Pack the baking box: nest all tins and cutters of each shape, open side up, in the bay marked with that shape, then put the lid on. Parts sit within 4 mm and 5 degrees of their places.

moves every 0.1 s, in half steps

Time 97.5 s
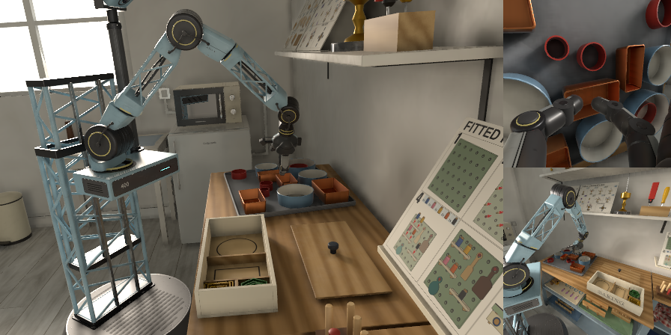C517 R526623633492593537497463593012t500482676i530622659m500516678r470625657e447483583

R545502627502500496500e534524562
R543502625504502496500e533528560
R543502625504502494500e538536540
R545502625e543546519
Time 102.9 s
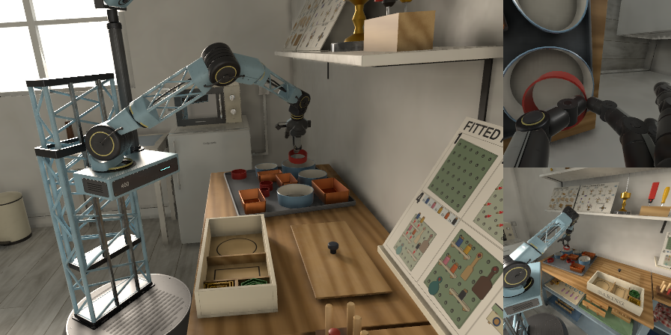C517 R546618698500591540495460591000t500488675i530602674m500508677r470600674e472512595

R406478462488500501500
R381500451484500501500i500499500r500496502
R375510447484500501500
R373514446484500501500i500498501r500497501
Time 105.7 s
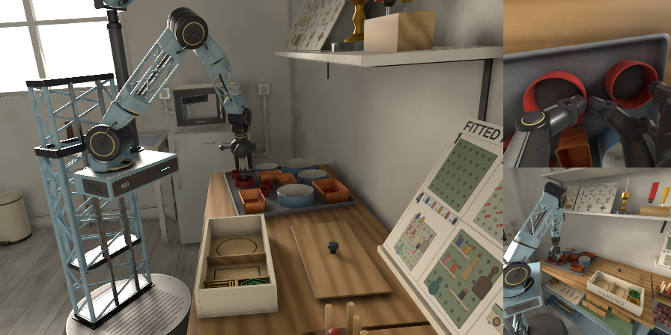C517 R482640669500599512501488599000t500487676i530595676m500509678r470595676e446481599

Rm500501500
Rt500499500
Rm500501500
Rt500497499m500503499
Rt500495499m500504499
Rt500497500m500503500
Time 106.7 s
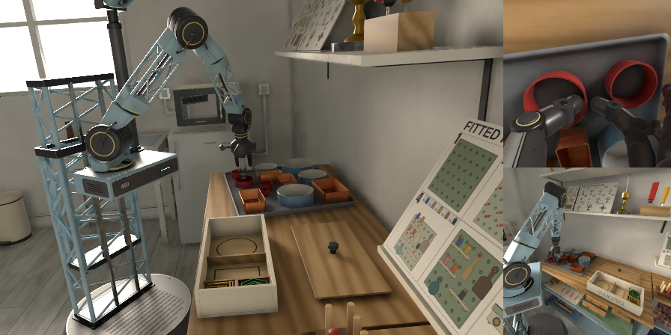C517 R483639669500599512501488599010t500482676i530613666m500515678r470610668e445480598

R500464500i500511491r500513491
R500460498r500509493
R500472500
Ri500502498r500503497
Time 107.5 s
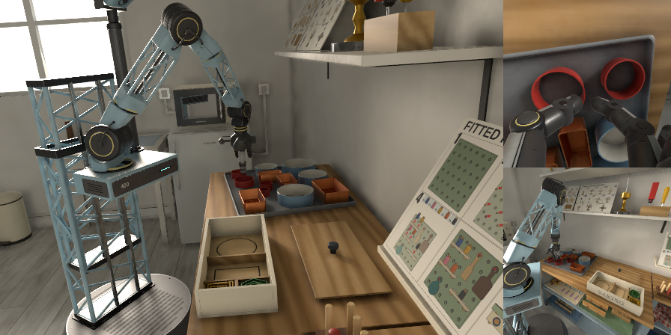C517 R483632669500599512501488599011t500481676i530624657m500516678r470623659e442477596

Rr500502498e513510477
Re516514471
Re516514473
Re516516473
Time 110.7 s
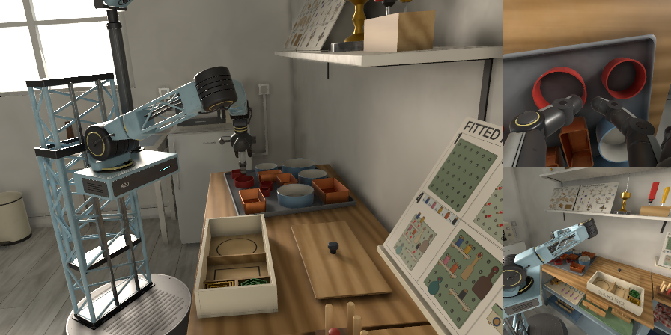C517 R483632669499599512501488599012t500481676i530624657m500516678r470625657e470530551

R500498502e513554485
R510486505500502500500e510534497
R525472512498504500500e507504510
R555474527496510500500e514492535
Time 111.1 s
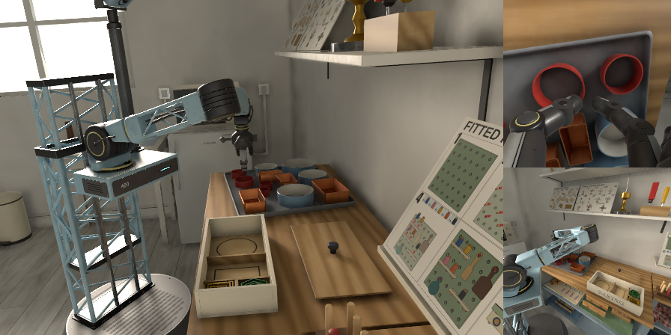C517 R485629670500599512503488599012t500481676i530624657m500516678r470625657e472537550

R586488545496516500500e525500558
R605498552496518502500e532512574
R609500554496520500500e531514578
R611500555496520500500e531516584
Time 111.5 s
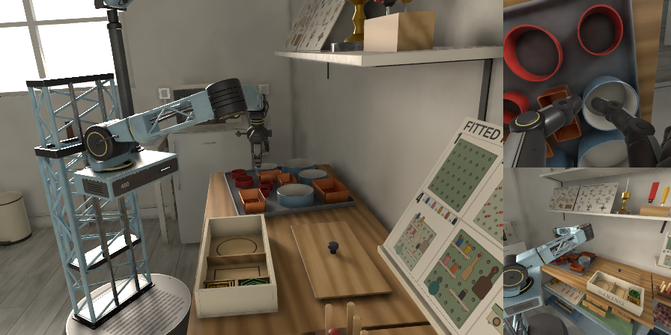C517 R504628680500600509515492599012t500481676i530624657m500516678r470625657e478539563

R611500555496520500500e529516588
R611502553496520500500e525516590
R611500555496520498500e523522593
R611500555496520498500e520524599
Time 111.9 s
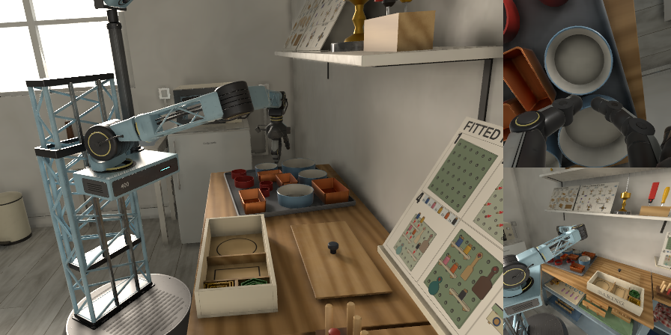C517 R527628691499600505529495596012t500481676i530624657m500516678r470625657e483543582

R611500555496518498500e518530607
R593500546496516498500e513534593
R553502525m500501500e507528550
R518500507
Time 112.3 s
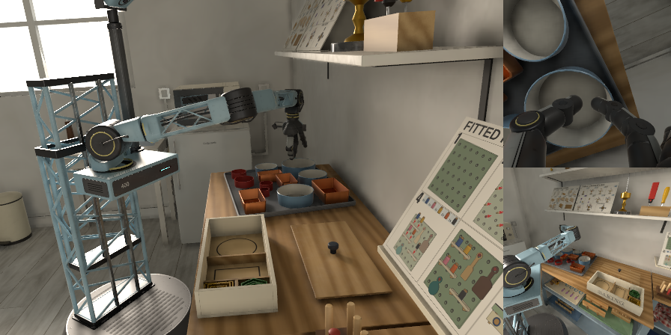C517 R544629701498600503539498592012t500481676i530624657m500516678r470625657e485550600

hold
hold
hold
R502500500
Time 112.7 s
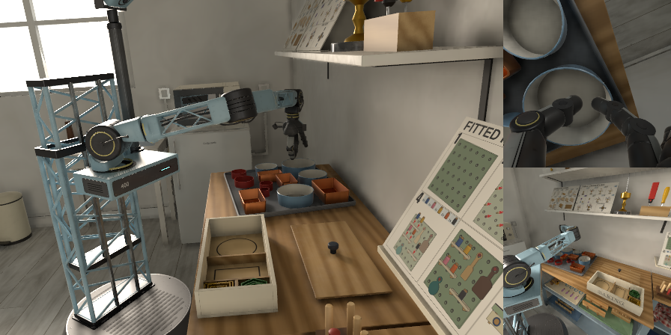C517 R545628701500600503538497592012t500481676i530624657m500516678r470625657e485550600

hold
hold
R500498500500502500500
hold
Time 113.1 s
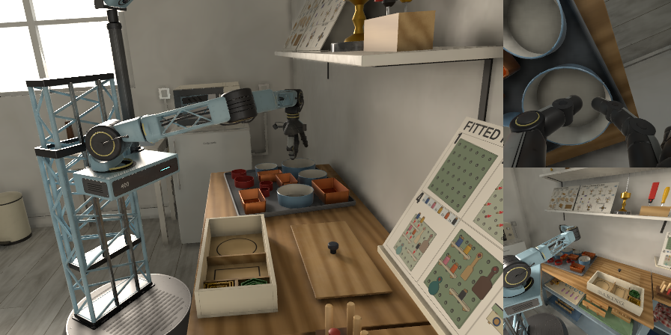C517 R545628701500600503539497592012t500481676i530624657m500516678r470625657e485550600

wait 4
R500500498
R500500494 B500500502
R502500492 B500500504
R502498492 B500500507
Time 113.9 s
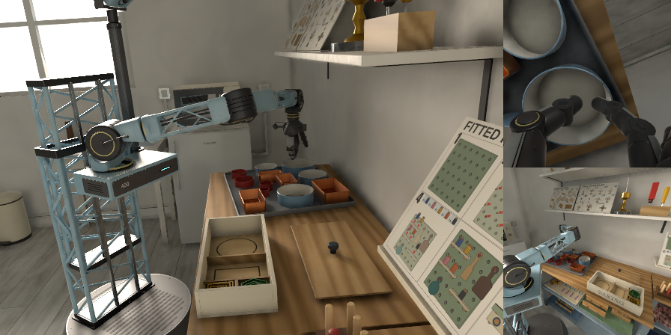C517 R545628701500600503539497592012t500481676i530624657m500516678r470625657e485550600

R505500490500502500500 B500500509
R507500484 B500500511
R509500477500504500500 B500500512
R512498471500504500500 B500500514
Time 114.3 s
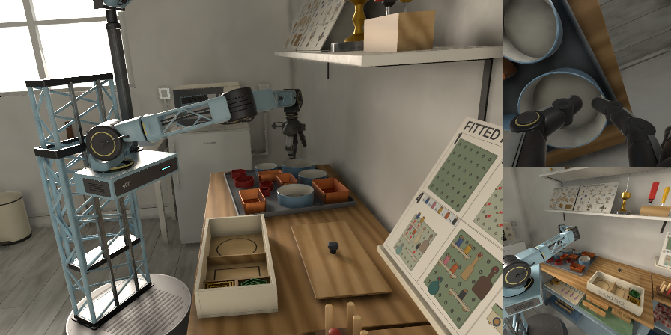C517 R543628704500600503538497593012t500481676i530624657m500517678r470625657e486549602

R514498467500504500500 B500500517
R516498465500506500500e501504476 B500500519
R520500459500506500500e502504472 B500500520
R523500451500506500500e502504468 B500500520
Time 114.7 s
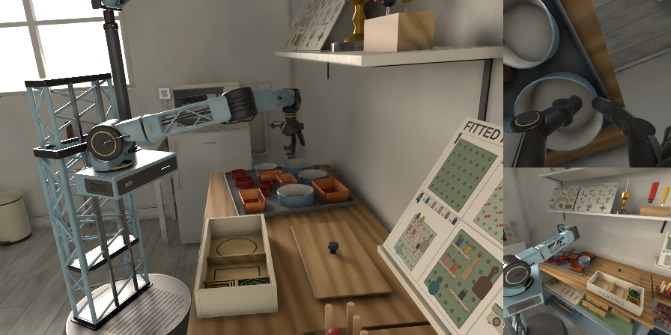C517 R542628706500600503536497593012t500481676i530624657m500517678r470625657e486550604

R523500447500508500500 B500500522
R525500443500508500500 B500500523
R527498444500508500500 B500500524
R530498440498510500500e498498460 B500500525
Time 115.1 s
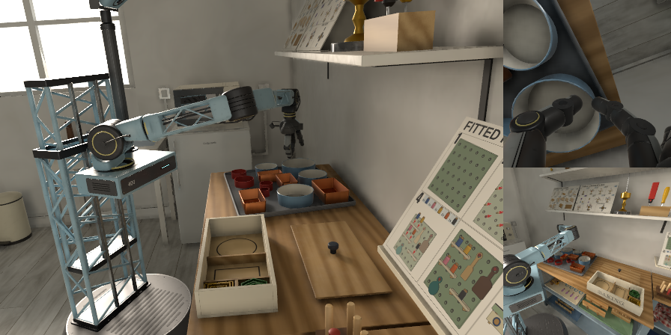C517 R541628708500600503535497593012t500481676i530624657m500517678r470625657e486549604

R530500438498510500500e499502456 B500500526
R532500434500510500500 B500500526
R532500432500510500500 B500500525
R532498430500510500500 B500500525
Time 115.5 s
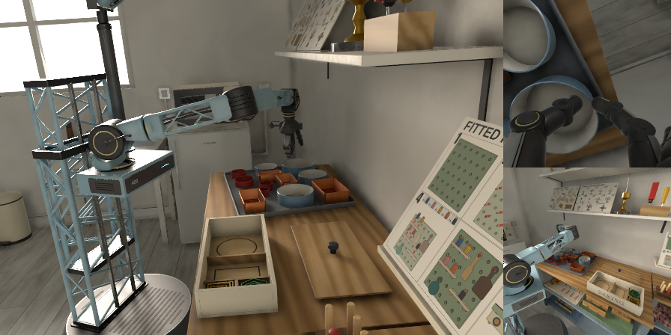C517 R541628709500600503535497593012t500481676i530624657m500517678r470625657e486549605

R532498430500510500500e501500452 B500500526
R534498432500510500500e501502454 B500500525
R532500434500510500500e501502454 B500500524
R532500432500510500500e499498452 B500500523
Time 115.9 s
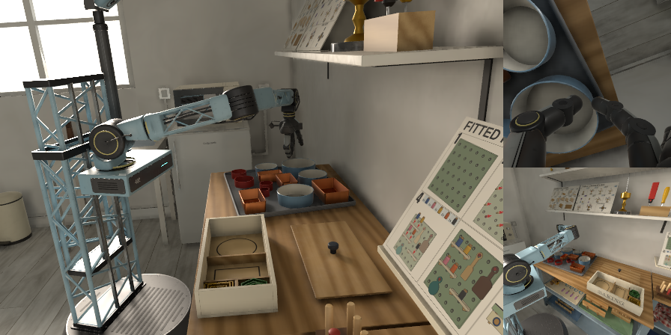C517 R541628709500600503535497593012t500481676i530624657m500517678r470625657e487548605

R530500434500510500500e499498454 B500500523
R532500436500508500500e498496458 B500500521
R529500442500508500500e500500462 B500500520
R529500442498508500500 B500500518
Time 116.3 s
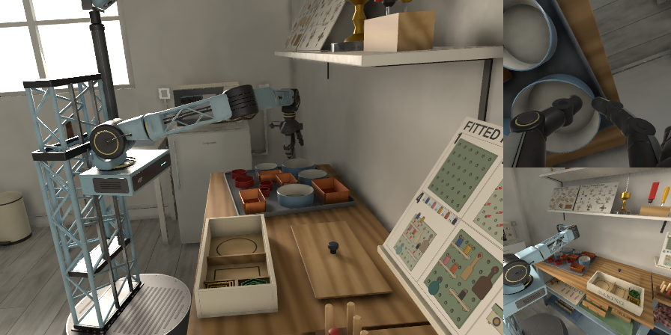C517 R541628708500600503535497593012t500481676i530624657m500517678r470625657e487548604

R525500445498508500500 B500500516
R523498449500508500500 B500500514
R521498453500508500500 B500500513
R520500459500506500500e500504472 B500500511
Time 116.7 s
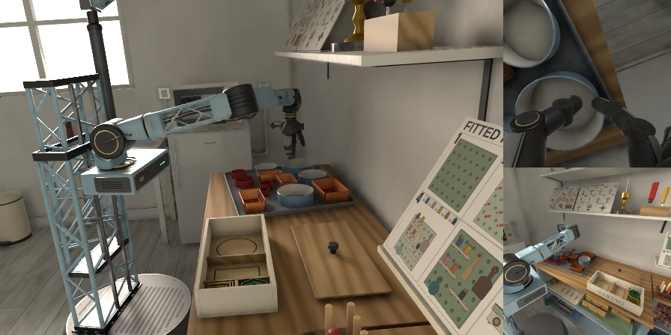C517 R542628706500600503537497593012t500481676i530624657m500517678r470625657e487547603

R516500467500504500500 B500500509
R514500469500504500500 B500500506
R512498475500504500500 B500500504
R509500479
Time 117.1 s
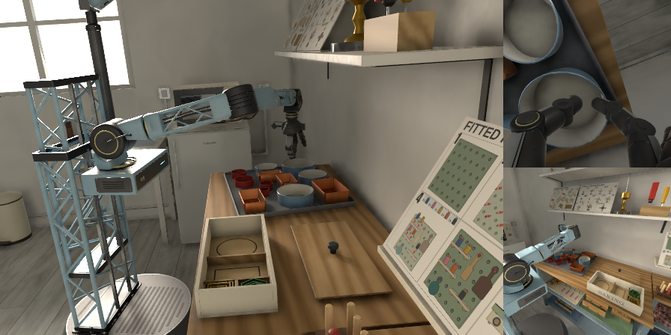C517 R544628703500600503538497593012t500481676i530624657m500517678r470625657e487547601

R507500484500502500500
R505500488500502500500
R502500494
R502500494
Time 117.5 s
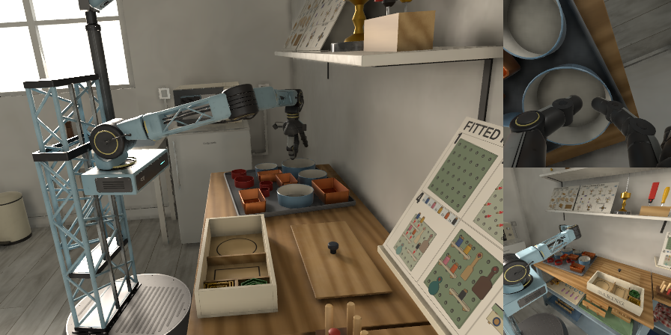C517 R545628701500600503539497592012t500481676i530624657m500517678r470625657e487547599

hold
hold
hold
R527498516498504500500
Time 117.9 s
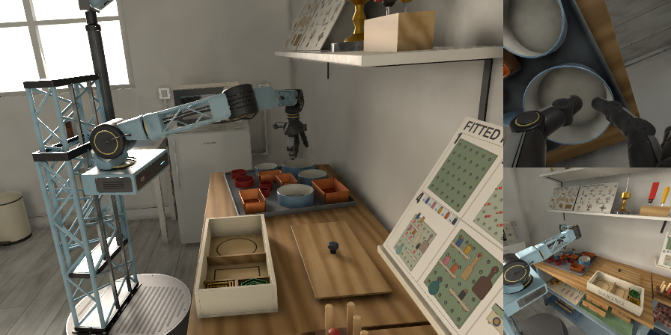C517 R545628700500600503539497592012t500481676i530624657m500517678r470625657e487547599

R554498531498510500500
R568500542498512500500
R560500536498510500500e503528582
R539496522498506498500
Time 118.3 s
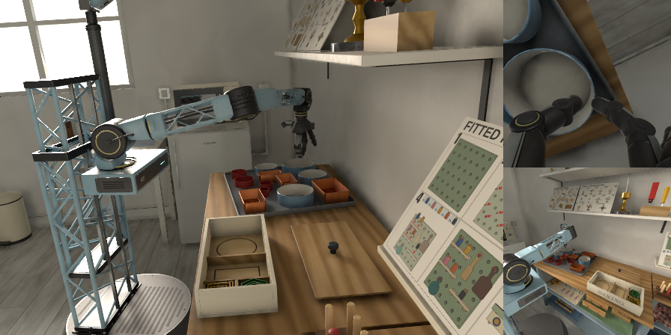C517 R557628707499600501545499589012t500481676i530624657m500517678r470625657e487551614

hold
hold
hold
R502516500
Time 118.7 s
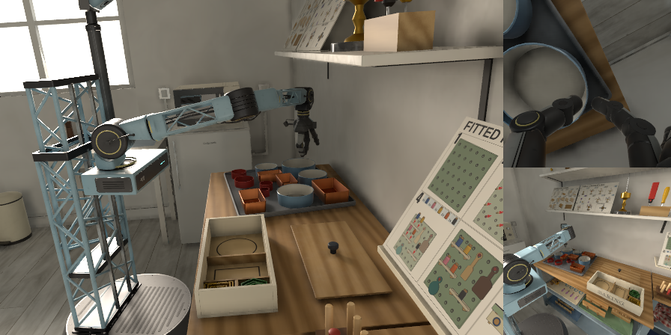C517 R558628708500600501546499589012t500481676i530624657m500517678r470625657e487551617

R502532498498500498500
R502536498
R500526500
R500520500
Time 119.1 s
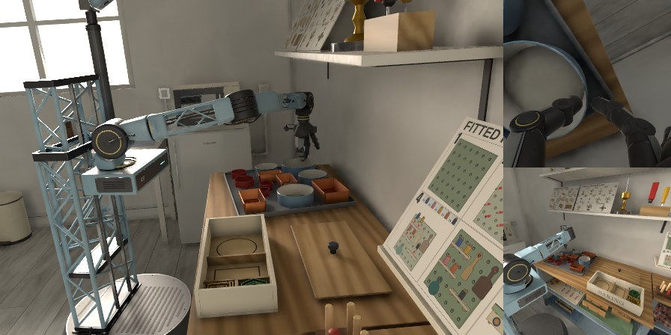C517 R559633708501600500546500589012t500481676i530624657m500517678r470625657e487554617

R500520500
R500514500
hold
hold
Rt500501500m500499500
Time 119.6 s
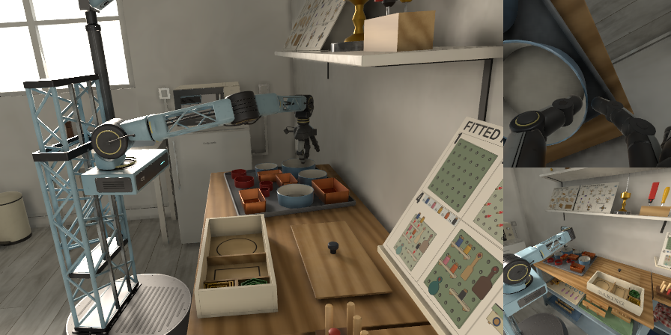C517 R559637708501600500546499589012t500481676i530624657m500517678r470625657e488555617

Rt500504500m500496500
hold
Rt500504500m500496500
Rt500504500m500496500
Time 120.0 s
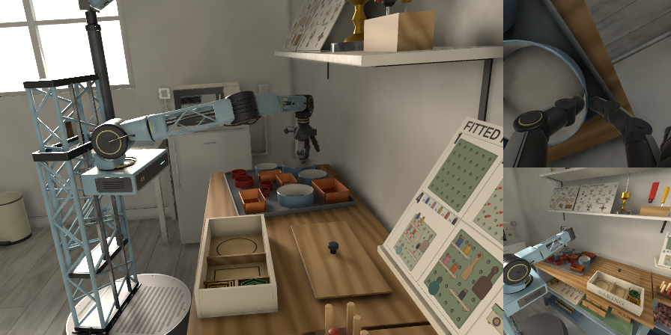C517 R559637708501600500546499589005t500485676i530624657m500512678r470625657e488555617

Rt500499500m500496500
Rt500499500m500496500
Rt500505498i500500501m500494497r500499501
Rt500517493i500495504m500478488r500494505
Rt500526487i500493506m500464477r500493506
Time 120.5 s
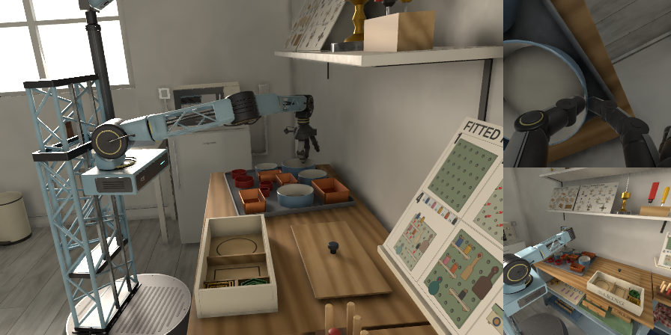C517 R559637708501600500546499589000t500487675i530623658m500508677r470623658e488555617

Rt500528484i500492506m500460473r500493506
Ri500492506r500492506e498488504
Rt500527485i500492506r500492506e493468510
Ri500492505r500492506e491458516
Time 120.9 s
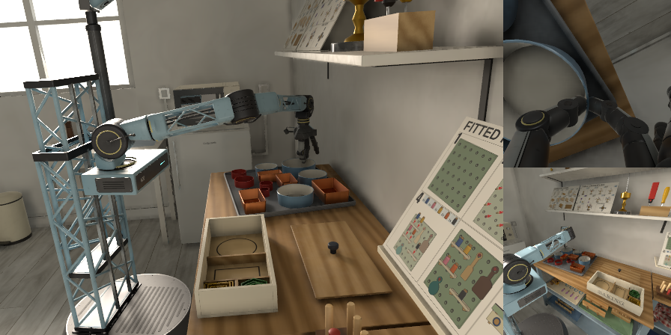C517 R559637708501600500546499589000t500489674i530613666m500508676r470613666e487552618

Ri500492505r500492505e489456517
Ri500492505r500492505e487456517
Ri500492505e487458519
R498498500i500492504r500494503e485458521
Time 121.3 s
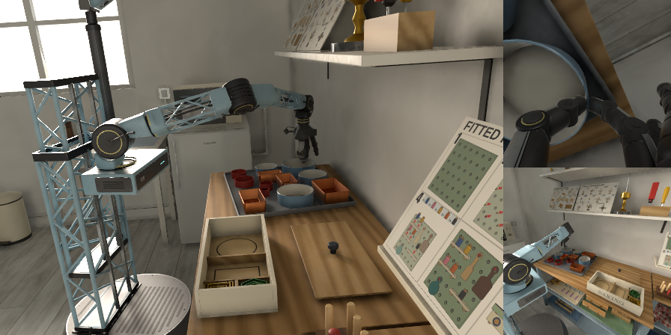C517 R559637708501600500546499589000t500489674i530604672m500508676r470605672e485544622

Ri500492504e485460523
Ri500494503r500496502e485462525
Ri500496502r500496502e484466527
R500498500e482468527
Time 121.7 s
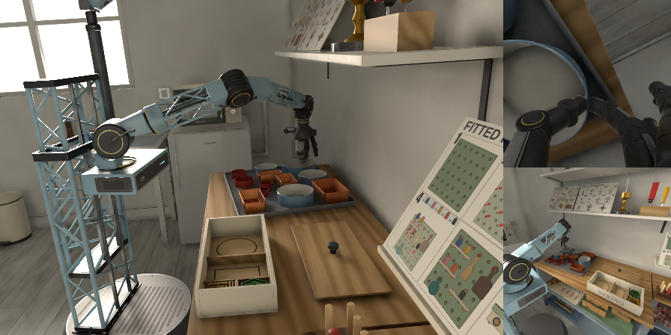C517 R559637708501600500546499589000t500489674i530596676m500508676r470599675e482536627

Re484472527
Rr500497501e482470531
Re482472531
Re482474531
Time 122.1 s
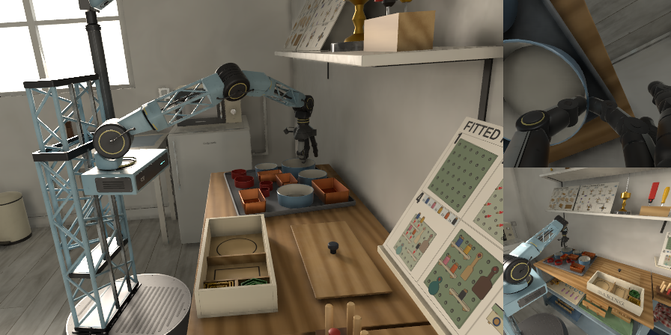C517 R559637708501600500546499589000t500489674i530595676m500508676r470595676e478530633

R500498502e480478529
R500498500500500500500e480478533
Re482480533
Re482482533
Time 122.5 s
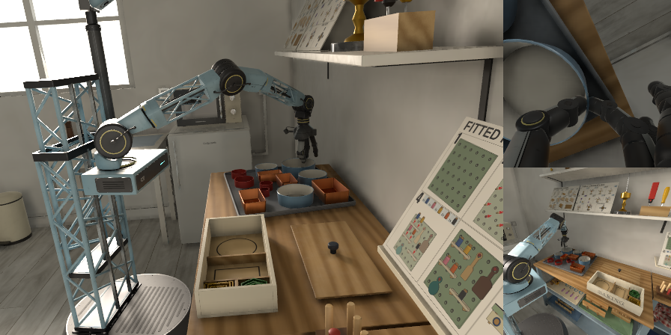C517 R559637708501600500546499589000t500489674i530595676m500508676r470595676e474526639

R500486500
R500466500e485478511
R500444500
R498430500
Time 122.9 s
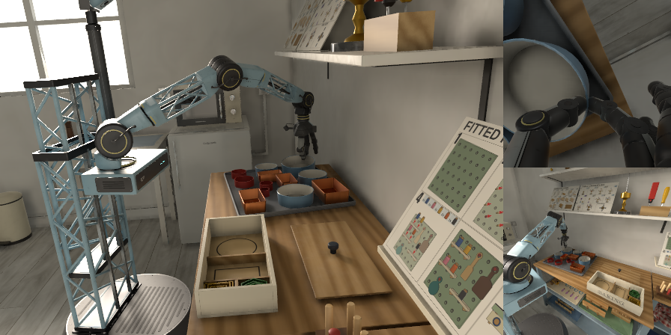C517 R559631708501600500546499589000t500488675i530595676m500508676r470595676e471522642

R498420498
R498418494500502500500
R488428471500510502500
R474448434498524504500
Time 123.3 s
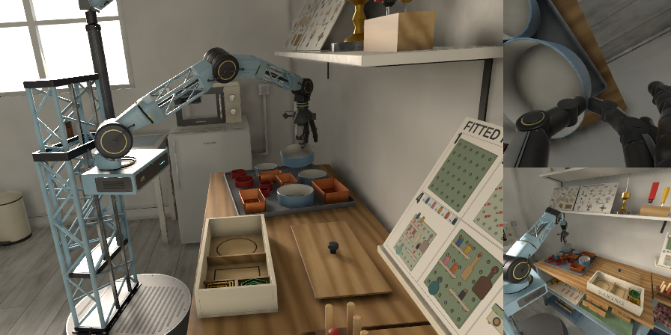C517 R558616707502600501548498588000t500488675i530595676m500508676r470595676e468513640

R462468400498534504500
R455486383498542504500
R451498375496544504500
R451500373496544506500
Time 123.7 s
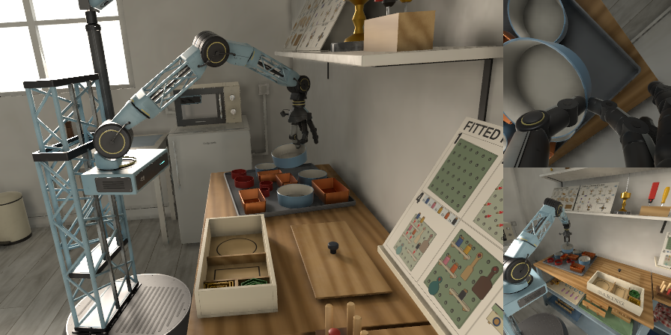C517 R550612684500600499570500571000t500488675i530595676m500507676r470595676e460497627

R451498373498544506500
R451500373498546506500
R451500373498546506500
R451500375498544506500
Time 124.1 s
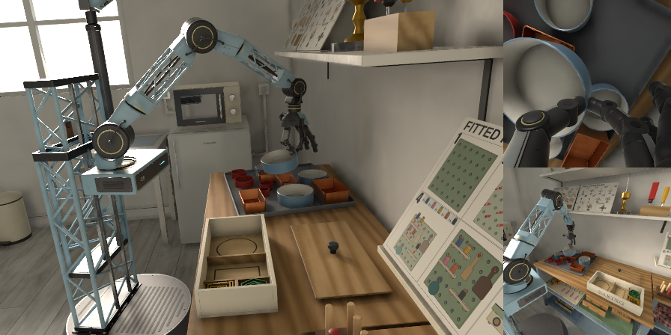C517 R540613658498600499589503545000t500488675i530595676m500507676r470595676e452485616

R451500375498544506500
R451500373498544506500
R451500375500544506500
R451500373500544506500
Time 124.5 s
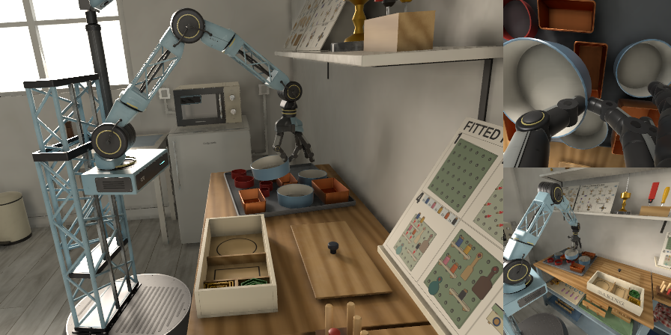C517 R531613632495600500599505515000t500488675i530595676m500507676r470595676e444477607

R451500373500544506500
R451500373500544506500
R453500373500544506500t500528484m500461475e471484450
R453502373502544506500e473486450
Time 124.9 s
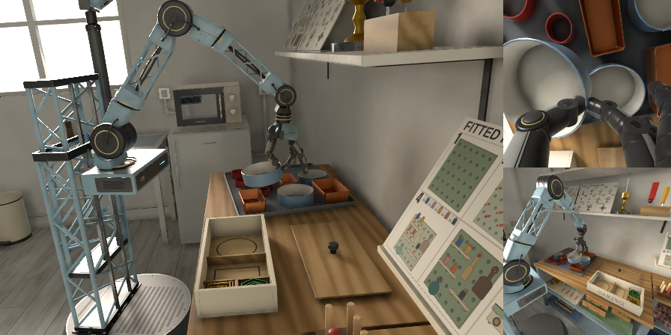C517 R521613606492600502598508484000t500488675i530595676m500507676r470595676e437472597

R451502373502544506500e475488454
R449500373502544506500
R451500373502544506500
R451500373502544504500
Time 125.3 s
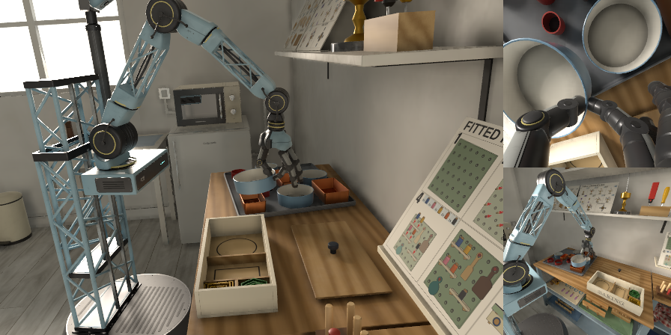C517 R512614580491599507588511454000t500488675i530595676m500508676r470595676e432469588

R451500373502544504500
R449500375502544504500
R451502375502544504500
R451502373502544504500
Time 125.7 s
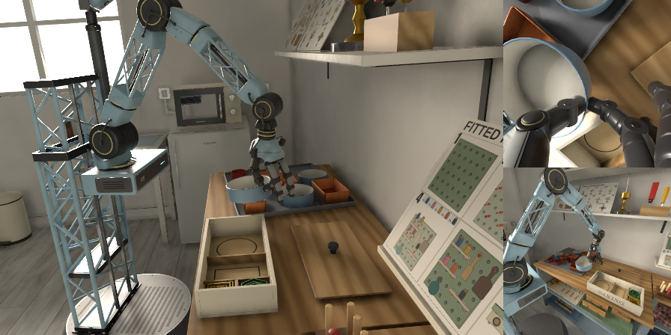C517 R503614557492599510572513432000t500488675i530595676m500508676r470595676e428469579

R451500371504544504500
R451500373504544504500
R451502373504544504500
R451500375504544502500
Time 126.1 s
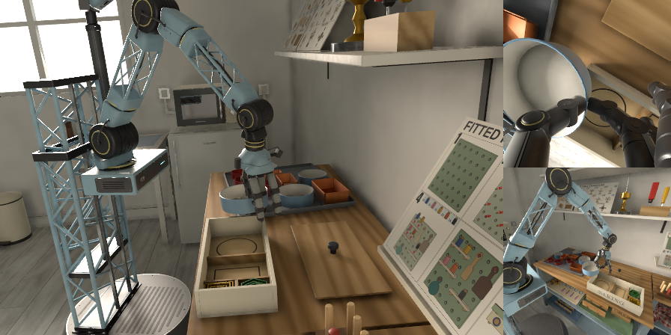C517 R493615528493599516543517411000t500488675i530595676m500508676r470595676e427471569

R449502373502544502500
R449500373502544502500
R456500389504540502500
R465500412504532500500e506520464
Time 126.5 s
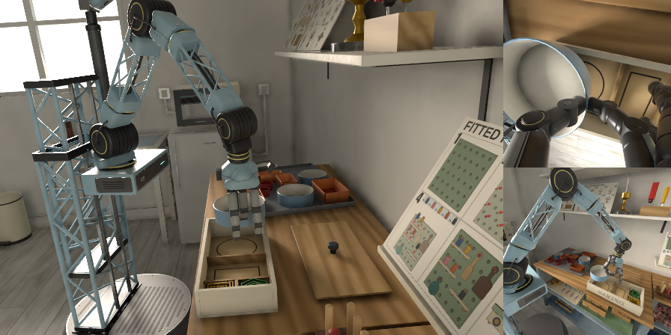C517 R484615502497598519514519403000t500488675i530595676m500508676r470595676e426475557

R479500447502518500500e511514487
R491500477500508500500e508506498
hold
hold
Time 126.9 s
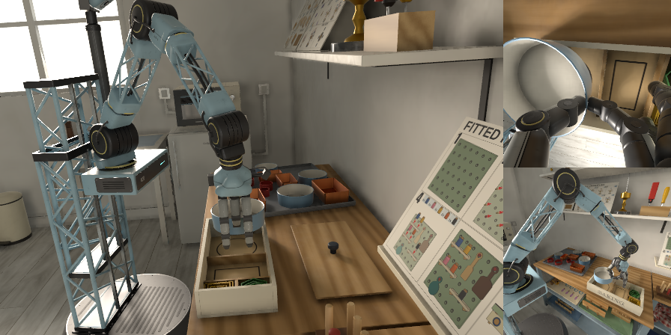C517 R481616495499598520505520402000t500488675i530595676m500508676r470595676e427477556

hold
hold
R492514500496494502500
R486534499494492504500
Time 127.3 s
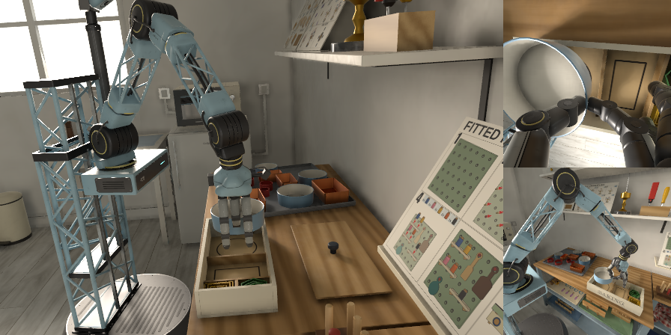C517 R480616495499598518507519402000t500488675i530595676m500508676r470595676e428477556

R488556499496494504500
R494568500
R498566500
R500552500
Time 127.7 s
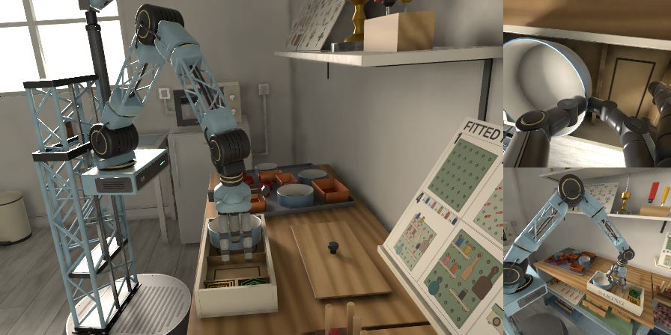C517 R479629495496599516509517402000t500488675i530595676m500508676r470595676e432482553

R500536500498500498500
R500522502494500498500
R500512504484500497500
R500506504476500499500t500528483m500462476
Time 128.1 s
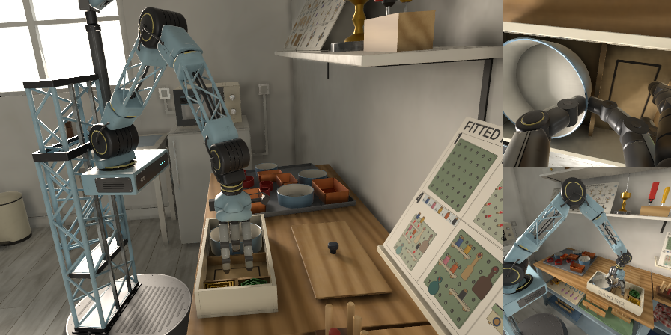C517 R479635495498599511509512401000t500488675i530595676m500507676r470595676e434483553

R500504504474500498500
R500502504476500499500
R500500502
R500500502494500500500
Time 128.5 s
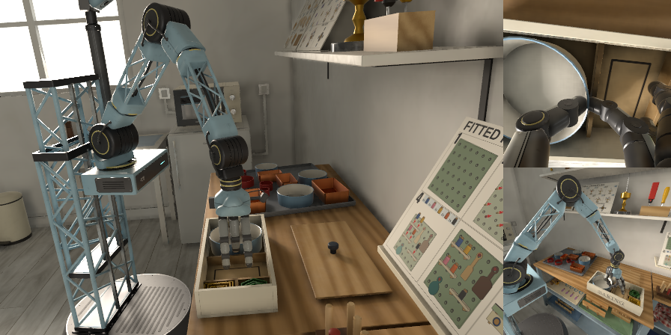C517 R479636495499600496509496400000t500489674i530595676m500508676r470595676e435480561

R500500498
hold
R500498500t500521489m500470483
R500500500t500507497m500489496
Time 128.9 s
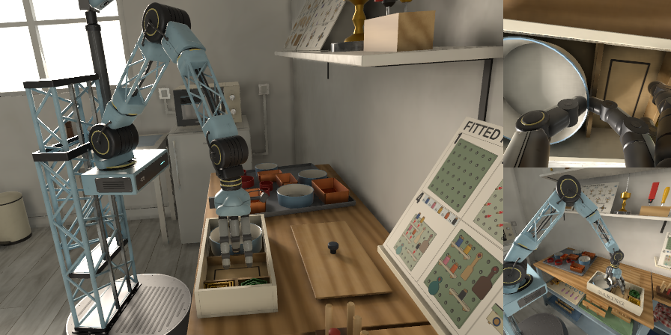C517 R479636495499600496509496401000t500489674i530595676m500508677r470595676e436480561

Rt500499500m500499500
Rm500500499
Rt500500499m500500499
Rt500500499m500500499
